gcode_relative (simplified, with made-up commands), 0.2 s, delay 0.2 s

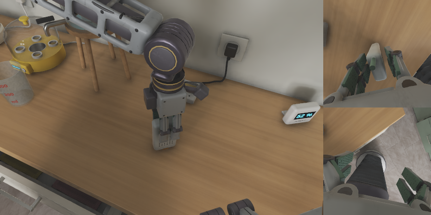R 430 9 260, 0 0 -100, 0 -100 0, 112. L 457 346 91, 0 0 -100, -1 -100 0, 48. Camera 347 38 540, 20 62 -76, 96 -28 1

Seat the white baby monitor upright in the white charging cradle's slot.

T2 G91 G1 X-0.7 Y-0.1 Z-0.5
